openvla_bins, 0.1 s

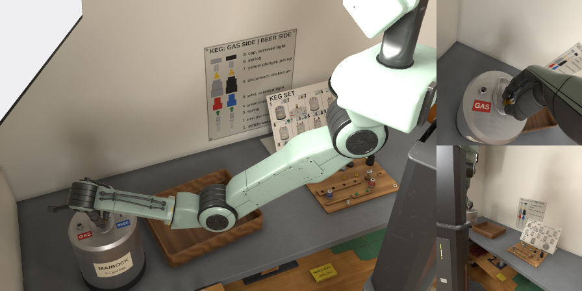R -358 228 1438, 2 77 64, -1 -64 77, 9, tips 12 41 148, 31 67 150, 8 72 150, -13 52 67. Base. Camera 2115, -3 -77 -64

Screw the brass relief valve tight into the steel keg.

128 128 128 127 127 127 0 125 121 131 129 131 129 128 131 129 128 128 128 128 128 128
